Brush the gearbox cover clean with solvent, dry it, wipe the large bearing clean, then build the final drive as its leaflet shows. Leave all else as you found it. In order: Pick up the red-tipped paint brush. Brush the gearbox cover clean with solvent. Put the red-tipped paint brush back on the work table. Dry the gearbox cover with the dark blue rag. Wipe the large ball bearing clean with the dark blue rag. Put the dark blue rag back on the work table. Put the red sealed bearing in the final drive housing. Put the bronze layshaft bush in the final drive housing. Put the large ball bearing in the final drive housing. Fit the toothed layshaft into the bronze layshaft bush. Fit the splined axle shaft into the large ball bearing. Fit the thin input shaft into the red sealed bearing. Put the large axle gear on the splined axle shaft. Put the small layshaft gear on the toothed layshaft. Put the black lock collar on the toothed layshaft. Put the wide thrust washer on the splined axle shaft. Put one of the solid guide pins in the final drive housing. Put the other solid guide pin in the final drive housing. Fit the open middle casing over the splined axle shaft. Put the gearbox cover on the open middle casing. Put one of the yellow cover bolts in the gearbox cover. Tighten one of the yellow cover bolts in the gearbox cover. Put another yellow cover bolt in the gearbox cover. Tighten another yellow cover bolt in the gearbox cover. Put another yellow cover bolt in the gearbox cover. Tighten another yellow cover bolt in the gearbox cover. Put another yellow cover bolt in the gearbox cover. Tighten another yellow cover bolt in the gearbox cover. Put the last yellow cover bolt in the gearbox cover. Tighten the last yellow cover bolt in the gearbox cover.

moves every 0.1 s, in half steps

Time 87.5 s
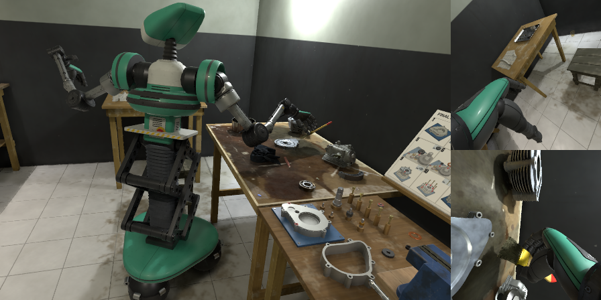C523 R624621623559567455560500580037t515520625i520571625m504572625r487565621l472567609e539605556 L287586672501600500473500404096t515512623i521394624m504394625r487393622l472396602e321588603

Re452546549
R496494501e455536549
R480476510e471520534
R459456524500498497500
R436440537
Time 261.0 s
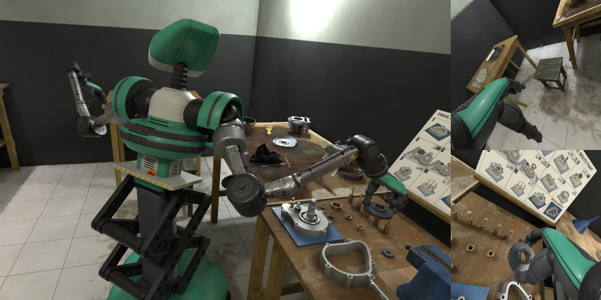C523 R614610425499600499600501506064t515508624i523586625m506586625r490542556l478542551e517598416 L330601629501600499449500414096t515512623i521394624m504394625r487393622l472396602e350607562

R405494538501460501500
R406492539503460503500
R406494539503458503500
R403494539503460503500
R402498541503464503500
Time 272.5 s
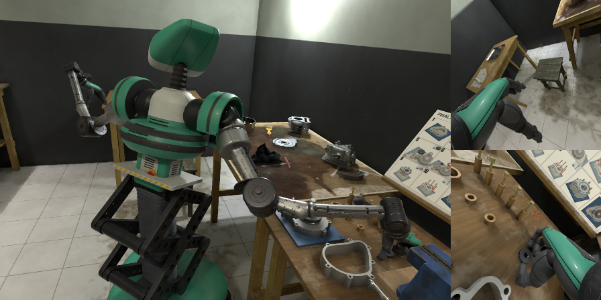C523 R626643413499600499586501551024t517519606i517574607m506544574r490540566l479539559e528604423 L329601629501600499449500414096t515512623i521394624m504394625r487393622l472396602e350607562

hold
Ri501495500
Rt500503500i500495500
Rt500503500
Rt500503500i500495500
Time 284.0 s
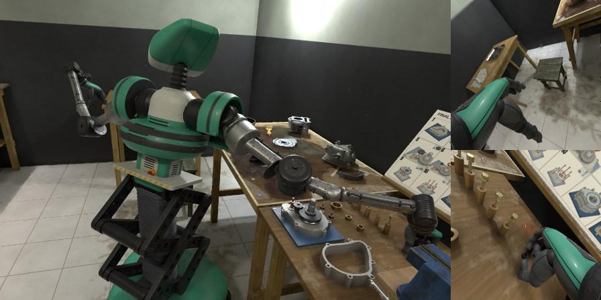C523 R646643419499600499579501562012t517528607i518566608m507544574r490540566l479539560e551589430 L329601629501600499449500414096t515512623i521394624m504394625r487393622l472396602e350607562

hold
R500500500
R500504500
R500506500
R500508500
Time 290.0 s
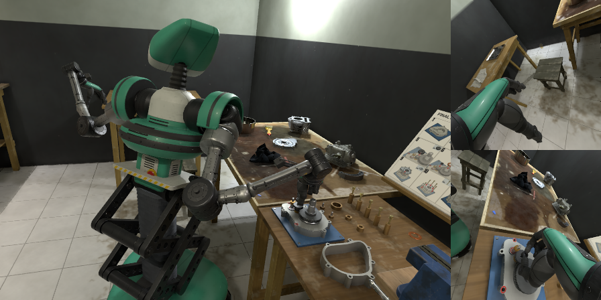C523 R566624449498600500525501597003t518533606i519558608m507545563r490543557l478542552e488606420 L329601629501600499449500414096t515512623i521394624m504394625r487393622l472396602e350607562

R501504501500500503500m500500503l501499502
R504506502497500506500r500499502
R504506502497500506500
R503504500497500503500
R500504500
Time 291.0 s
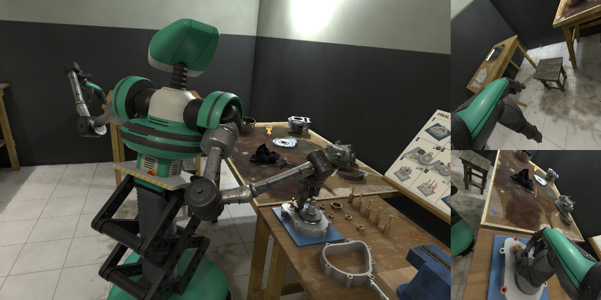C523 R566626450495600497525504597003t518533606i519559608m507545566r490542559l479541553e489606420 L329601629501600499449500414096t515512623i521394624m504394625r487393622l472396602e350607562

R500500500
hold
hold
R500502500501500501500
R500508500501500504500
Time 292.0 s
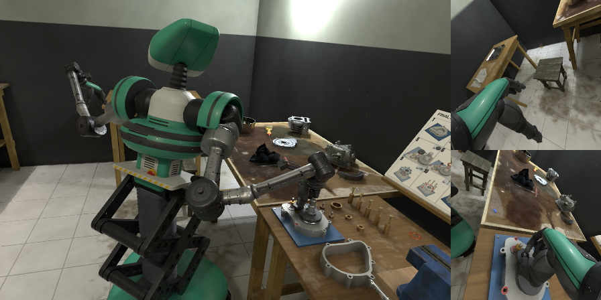C523 R566627449493600498525504597003t518533606i519559608m507544567r490542559l478541554e489606420 L329601629501600499449500414096t515512623i521394624m504394625r487393622l472396602e350607562

Rt500501500i500498500
Rt500499500i500501500l500500499
hold
Rt500498500i500502499
Rt500497500i500502499
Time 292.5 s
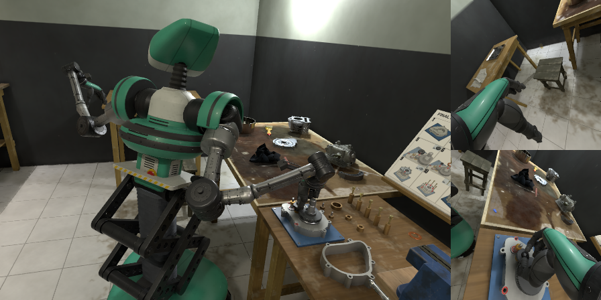C523 R566627449493600498525504597006t518531607i519561608m507544567r490542559l478541553e489606420 L329601629501600499449500414096t515512623i521394624m504394625r487393622l472396602e350607562

Rt500496500i500504500
Rt500498500m500500502r500500502l500500502
Ri499503501m500500505l501498503
Ri499501500m500500505
Rm500500504r500500502l501499504
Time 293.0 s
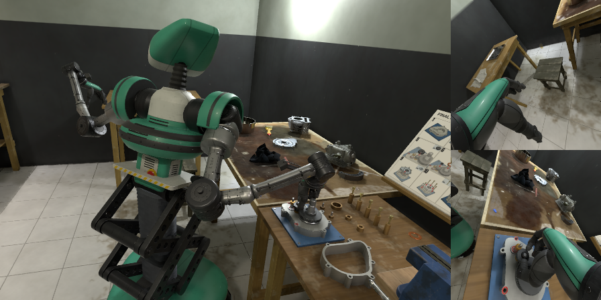C523 R566627449493600498525504597010t518529607i518565608m507543572r490542561l479539556e489606420 L330601629501600499449500414096t515512623i521394624m504394625r487393622l472396602e350607562

Rm499500503l500500503
Rr500500502
Rm500500501r500500502l500500501
R500492500500500497500l500500501
R500482500502500496500r500500502
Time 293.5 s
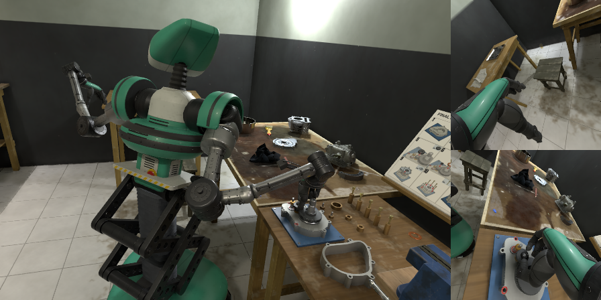C523 R566626449494600498525503597010t518529607i518565608m506543574r490542564l479539559e489606420 L330601629501600499449500414096t515512623i521394624m504394625r487393622l472396602e350607562

R499480499503500492500r500499501
R499486499502500490500r500499501
R500492500502500493500
Rr500499501
hold
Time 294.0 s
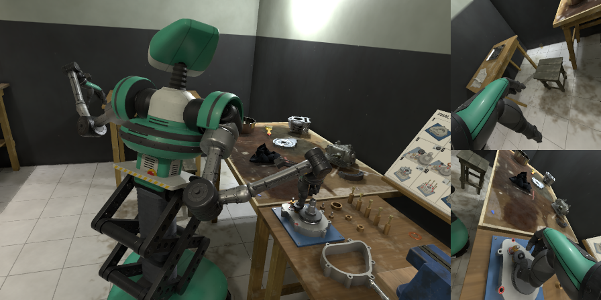C523 R567624450500600500525500597010t518529607i518565608m506543574r490540566l478539559e488607421 L329601629501600499449500414096t515512623i521394624m504394625r487393622l472396602e350607562

hold
Rt499504500i500496500
Rt500505500i501495500
Ri501495500
Rt500503500i500495500
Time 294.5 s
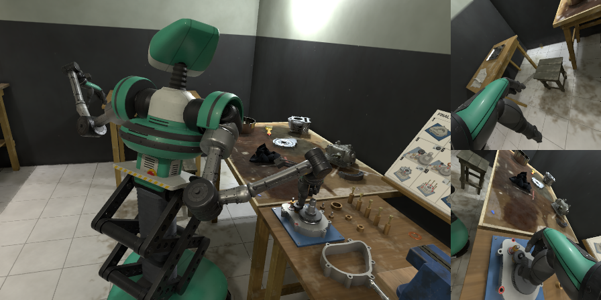C523 R567624450499600500525500597003t518533607i519560608m506543574r490540566l478539559e488607421 L330601629501600499449500414096t515512623i521394624m504394625r487393622l472396602e350607562

Ri500496500
Rt500502500
Rt500502500
hold
Rt501501498i501496498r500500499
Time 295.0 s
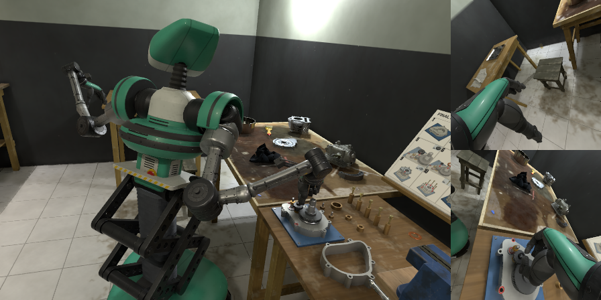C523 R567624449499600500525500597000t518536607i519556608m507543574r490540566l478539559e488607421 L330601629501600499449500414096t515512623i521394624m504394625r487393622l472396602e350607562

Rt500502500i500499500r499500500
Rt500502499i500498499
Rt499499501i499502501
Rt500500501
Rt500500501
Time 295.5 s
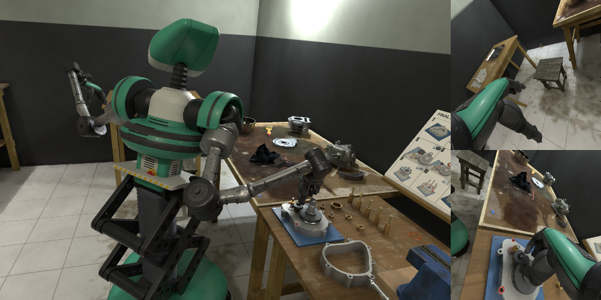C523 R567624450499600500525500597000t518537607i519556608m507543574r490540566l478539560e488607421 L329601629501600499449500414096t515512623i521394624m504394625r487393622l472396602e350607562

Rt500501500
hold
R500504500
R500508500r501500500
R500510500
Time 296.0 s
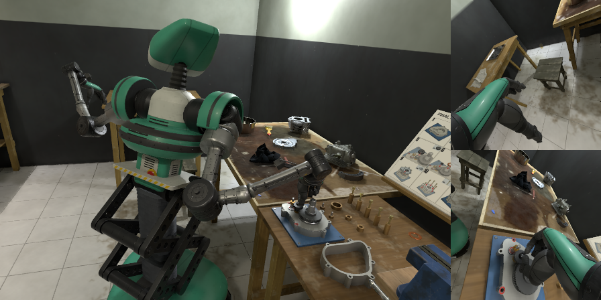C523 R567625450499600500525500597000t518538607i519556608m507543574r490540566l478539560e488607421 L329601629501600499449500414096t515512623i521394624m504394625r487393622l472396602e350607562

R500510500
R500510500
R500508500
R500498500i500500501
hold
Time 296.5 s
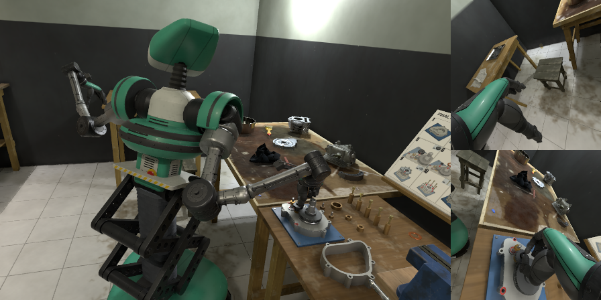C523 R567626450499600500525500597000t517538606i519556608m507543574r491540566l478539560e487607421 L329601629501600499449500414096t515512623i521394624m504394625r487393622l472396602e350607562

hold
hold
hold
hold
hold
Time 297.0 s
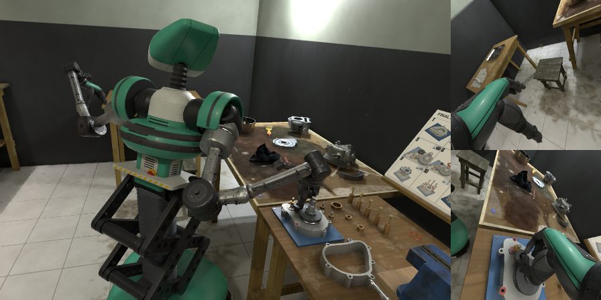C523 R567626450499600500525500597000t517538606i519556608m507543574r491540566l478539560e487607421 L329601629501600499449500414096t515512623i521394624m504394625r487393622l472396602e350607562

R500504500i500501500
R500508500
R499514499
R500516500i499501501
R501518499t500498501i499501501
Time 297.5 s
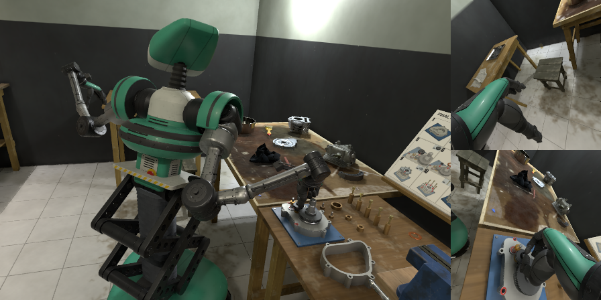C523 R566626450500600500525500597000t517538605i519556606m507543574r491540566l478539560e487607421 L329601630501600499449500414096t515512623i521394624m504394625r487393622l472396602e350607562

R501520499t501501500i500499500r500500499
R501522499500500500500t501504499i500496500m500500497r500500497l501500498
R501522499t502508498i501493499
R500522497t502511496i501491497m500500497r500500497l501500497
R500522497m500500497r500500497
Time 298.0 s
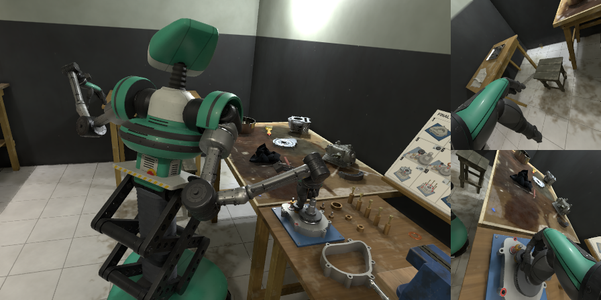C523 R567627450500600500525500597000t517542602i519553603m507543571r491540563l479539557e487608422 L329601630501600499449500414096t515512623i521394624m504394625r487393622l472396602e350607562

Rt502506498i501494499m500500497l501500497
R500520497t502506499i501494500m500500497r500500497
Rm500500497l500500498
Rt501505499i500495500m500500497r499500497l500500498
Rm500500497r499501498l500501498
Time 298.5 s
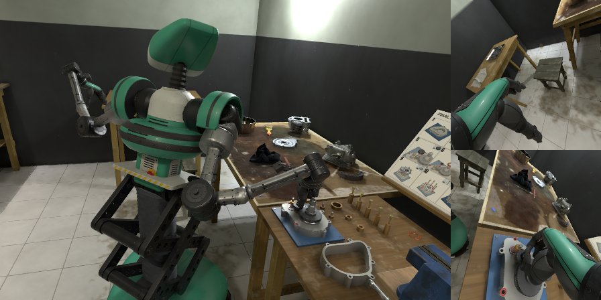C523 R567627450500600500525500597000t517542602i520554603m507544566r490540558l479539553e487608422 L329601630501600499449500414096t515512623i521394624m504394625r487393622l472396602e350607562

R499512496t501503501i500497501m500500499l500500499
R499496496t500495504i499506503m500500502r500500502l500500502
R504470496501502501500t499482504i497517504m500500508r500500506l500499505
R511436498501508501500t498478503i497520503r500500505
R530430494501520501500t499483501i498515501m499500506r500500503
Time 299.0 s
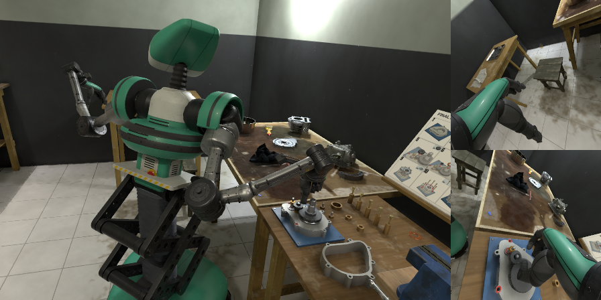C523 R568618449499600500529500596018t516524606i517571608m507543572r490540563l479539557e489606420 L330600629501600500449500414096t515512623i521394624m504394625r487393622l472396602e350607562

R563458489503540503500r500500502l500500502
R589486484504558504500r500500502
R600498482504564507500t500499500r500500502
R600500482505566506500l501500501
R600502482504568504500
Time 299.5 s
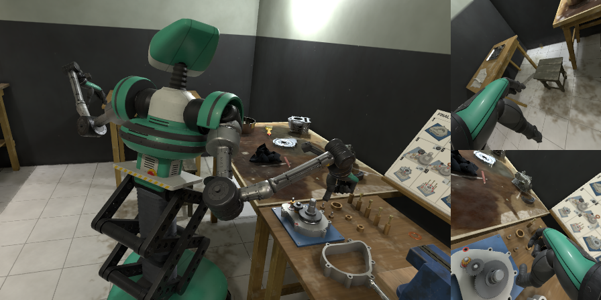C523 R591615445495600506573500568025t516519607i516575607m506543574r490540565l479539559e502602416 L330600629501600499449500414096t515512623i521394624m504394625r487393622l472396602e350607562

R600502482504568502500
R601500481504568502500
R601500481504568502500
R600502482506568500500
R600502482506568500500
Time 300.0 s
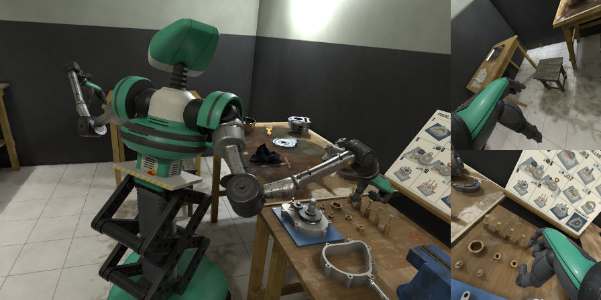C523 R618616440497599513599501514025t516519606i516575607m506543574r490540566l479539560e516598416 L330601629501600499449500414096t515512623i521394624m504394625r487393622l472396602e350607562

R600500482507568499500
R600500482506566497500
R600502482506566497500e573472518
R598502484504568499500
R596502483503566497500
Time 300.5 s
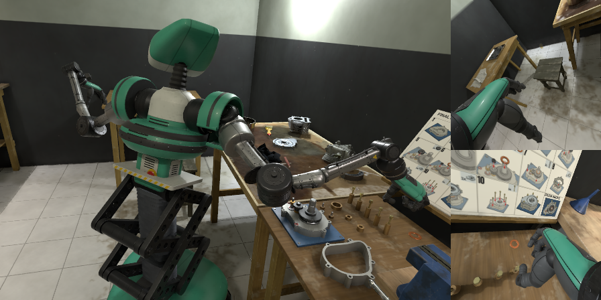C523 R644616436507598518590502455025t516519606i516575607m506543574r490540566l479539560e536592420 L330601629501600499449500414096t515512623i521394624m504394625r487393622l472396602e350607562

R586510487503560494500
R568532489502548496500
R547554492501534499500
R523574495
R506586497499506499500e496510501
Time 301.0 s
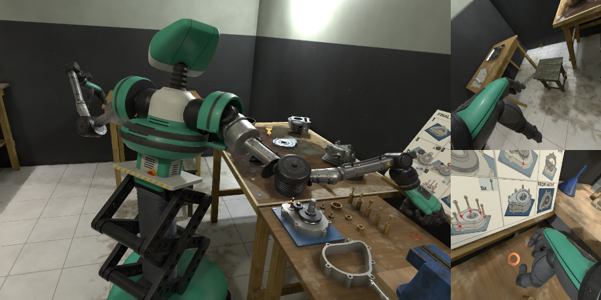C523 R657628434513598516572502430025t516519606i516575607m506543574r490540566l479539560e549588428 L330601629501600499449500414096t515512623i521394624m504394625r487393622l472396602e350607562

R500590500e494512500
R507578502e504510507
R520556507e518500516
R522530507501500499500e520494517
R511512503e511498509
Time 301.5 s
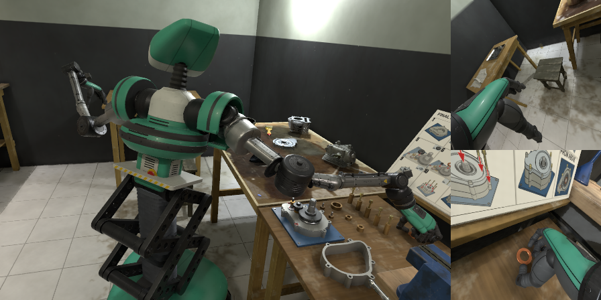C523 R661643435514598516571501430025t516519606i516575607m506543574r490540566l479539560e551589430 L330600629501600499449500414096t515512623i521394624m504394625r487393622l472396602e350607562

R503502500
hold
hold
R499498501499500499500
R497496500
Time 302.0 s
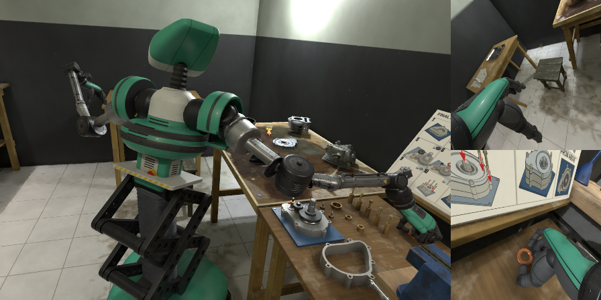C523 R661643435515598516572500430025t516519606i516575607m506543574r490540566l479539560e551589431 L330601629501600499449500414096t515512623i521394624m504394625r487393622l472396602e350607562

R497496500
hold
hold
hold
R500502500
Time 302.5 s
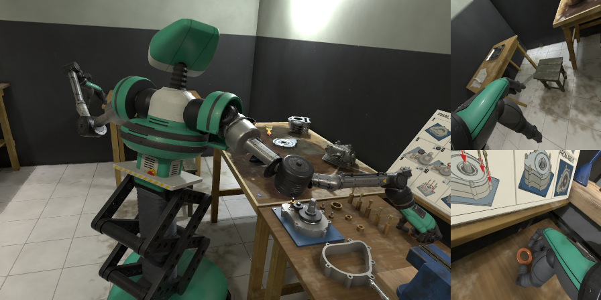C523 R660643435515598516571500430025t516519606i516575607m506543574r490540566l479539560e551589430 L330601629501600499449500414096t515512623i521394624m504394625r487393622l472396602e350607562

R500504500
R500508500
R500508500
R500500500
hold
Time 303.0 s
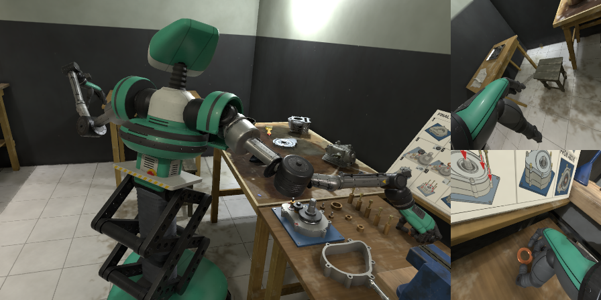C523 R660643435515598516571500430025t516519606i516575607m506543574r490540566l479539560e551590431 L329601629501600499449500414096t515512623i521394624m504394625r487393622l472396602e350607562

hold
hold
hold
Rt500499500
Rt500503500i500496500
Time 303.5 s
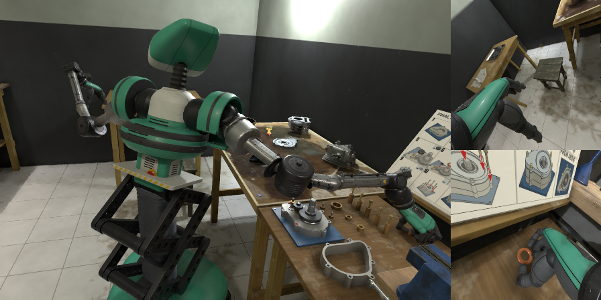C523 R660644435515598516571500430025t516519606i516575607m506543574r490540566l479539560e551590431 L329601629501600499449500414096t515512623i521394624m504394625r487393622l472396602e350607562

Rt501504500
Ri501495500
R501502499i501495500
Ri500495500
Rt499498500i499500500
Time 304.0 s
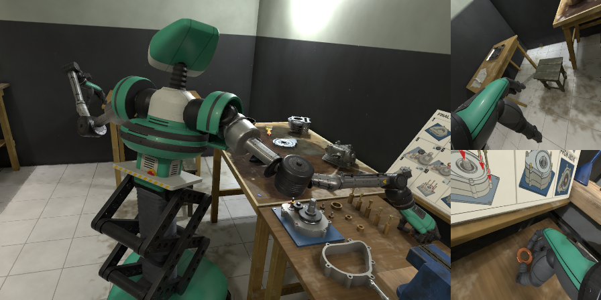C523 R661644435515598516571500430019t517522606i517569608m506543574r490540566l479539560e551590431 L329601629501600499449500414096t515512623i521394624m504394625r487393622l472396602e350607562

Rt499501499i500498499m500500499r500501499l500501499
Rm501500497r500500497l500500497
R500502500t500503500i501496499
Rm500500497r500500497l501500497
Ri501495499m500500497r500500497
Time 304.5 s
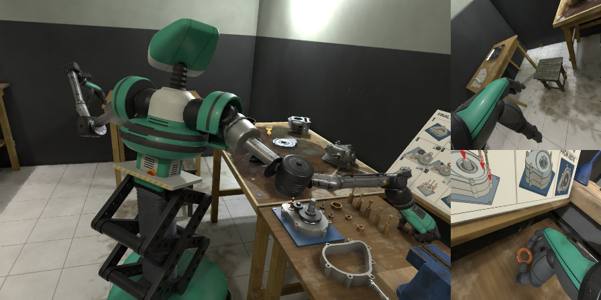C523 R660644435515598516571500430019t517522606i517569608m506543570r490540562l479539556e551590431 L329601629501600499449500414096t515512623i521394624m504394625r487393622l472396602e350607562

Rt500503499m500500497r500500497l501501498
Rm500500497r500500497l500500498
hold
Rm500500497r500501498l500501498
hold
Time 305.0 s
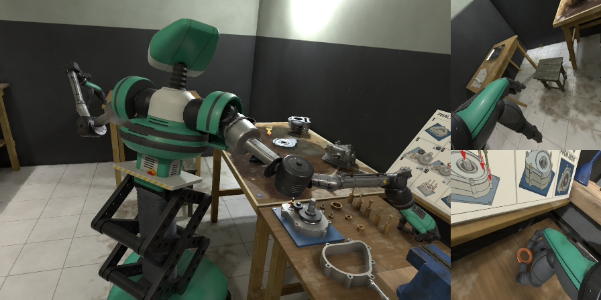C523 R660643435515598516571500430019t517522607i517569608m506543566r491540558l479540553e551590431 L329601629501600499449500414096t515512623i521394624m504394625r487393622l472396602e350607562

hold
R500502500m500501499r499502499l500501499
R500498500
R499490499
R493478498
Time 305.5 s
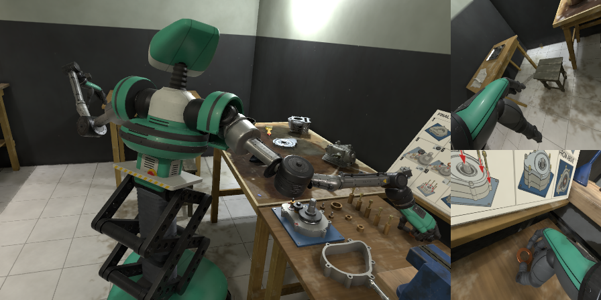C523 R660642435515598516571500430019t517523607i517569608m506544564r490542557l479541552e551590430 L330601629501600499449500414096t515512623i521394624m504394625r487393622l472396602e350607562

R485454498
R475430496499498499500t499501499i500496499m500500501l500500501
R462412497499492501500m500500502r500500502l500499502
R446408500499486501500e458502468
R419432503500474500500i501496498e433514459
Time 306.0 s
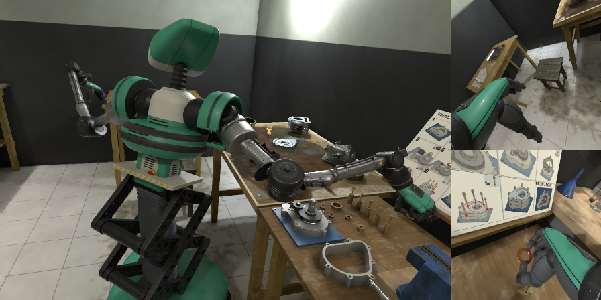C523 R650623435514598516576499435019t517522607i517569608m506544566r490542559l478540554e543590425 L330601629501600499449500414096t515512623i521394624m504394625r487393622l472396602e350607562

R394464505501466501500t500502499i501495498e405526454
R381482506501462501500m500500499r500500499l501500499e394532461
R381486508501460501500t500503499e395528471
R381488508501460501500l500501499e393522478
R382488510503460503500m500500499r500500499
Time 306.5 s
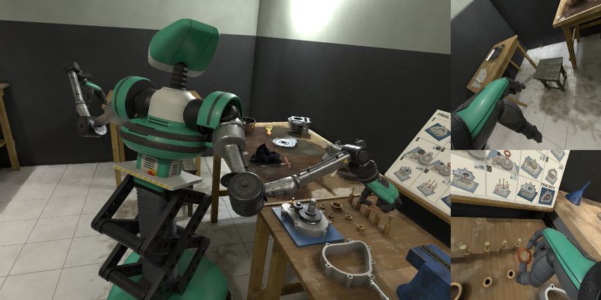C523 R619618437508598520593500464019t517522607i517569608m506544565r490542558l478541553e517597415 L330601629501600500449500414096t515512623i521394624m504394625r487393622l472396602e350607562

R382488510503460503500
R382488510501460501500
R381488508501460501500
R381488508503462503500
R386488509503462503500
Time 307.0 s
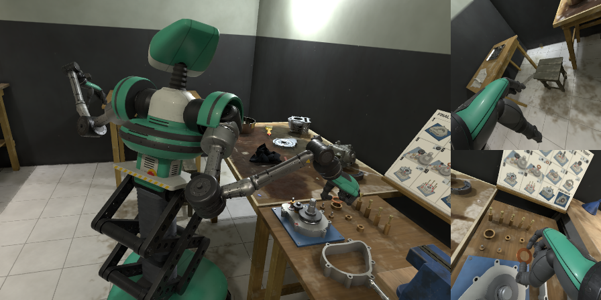C523 R588615439500598522600500498019t517522607i517569608m506544565r490542558l478541553e490601417 L329601629501600500449500414096t515512623i521394624m504394625r487393622l472396602e350607562

R395492509501466504500
R423502508503474503500
R453512505503482503500
R479512503
Rt499502498
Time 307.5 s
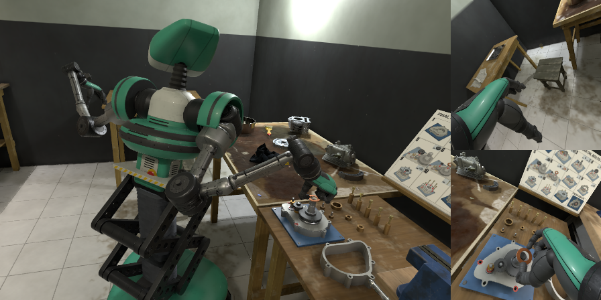C523 R574616441495597522599502514019t517522607i517569608m506544565r490542558l478541553e476603423 L329601629501600499449500414096t515512623i521394624m504394625r487393622l472396602e350607562

Rt499501499i501497499m500500501r500500501
Rm500500502l501499501
Rm500500503r500500502l501499502
R501502501503500503500
R503504503504500504500
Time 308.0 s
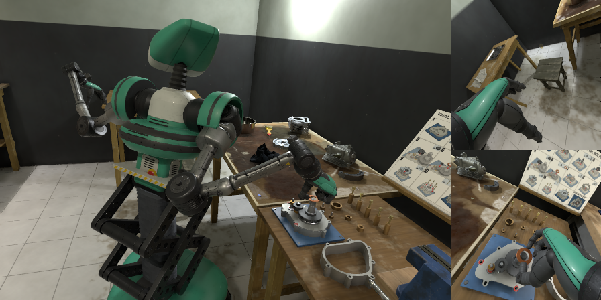C523 R574616441493597524599503515019t517522607i518569608m506544567r490542560l479540554e476603422 L329601629501600499449500414096t515512623i521394624m504394625r487393622l472396602e350607562

hold
R501502501
R500504500
R500506500
R500508500
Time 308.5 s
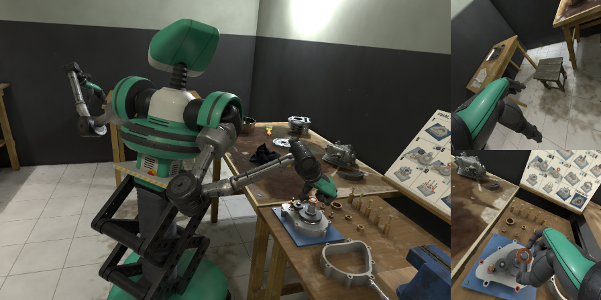C523 R574617441493597524599504515019t517522607i518569608m506544568r490542560l479540554e477603422 L329601629501600499449500414096t515512623i521394624m504394625r487393622l472396602e350607562

R500508500
hold
hold
hold
R500512500
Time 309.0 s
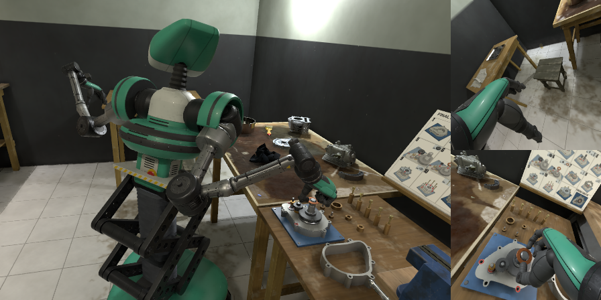C523 R574618441493597524599504515019t517522607i518569608m506544568r490542560l479540554e476604423 L329601629501600499449500414096t515512623i521394624m504394625r487393622l472396602e350607562

R500524500
R501524499
R501516499501500499500
R500508500
hold
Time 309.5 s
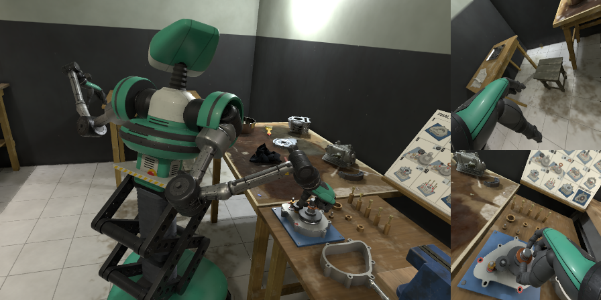C523 R574623441493597525599503515019t517522607i518569608m506544568r490542560l479540554e475606425 L330601629501600499449500414096t515512623i521394624m504394625r487393622l472396602e350607562

hold
hold
Ri500498499
Rt500499500i500499500
Ri500501500
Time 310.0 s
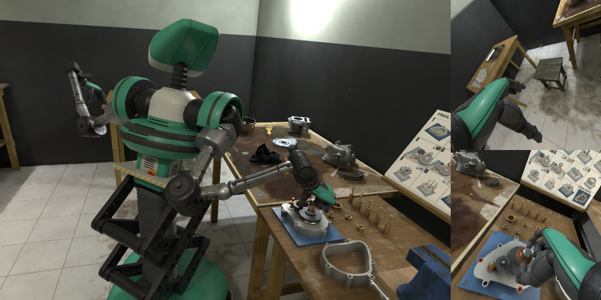C523 R574623441493597525599503515020t517522607i517569608m506544568r490542560l479540554e475606425 L329601629501600499449500414096t515512623i521394624m504394625r487393622l472396602e350607562

Rt500498500i500502500
Rt500497500i500505500m500500501r500500501l500500501
Rt500498500i499504500m500499504r500499503l500499502
Rm500499505r500498503l500498503
Rm500500504r500498503
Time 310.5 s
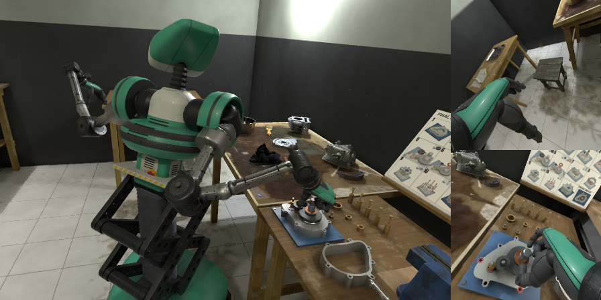C523 R574623441493597525599503515024t517519607i517574608m506543572r490540563l478539557e475606425 L329601629501600499449500414096t515512623i521394624m504394625r487393622l472396602e350607562

Rm500500503r500499503l500500502
Rl501500502
hold
Rr500500501
hold
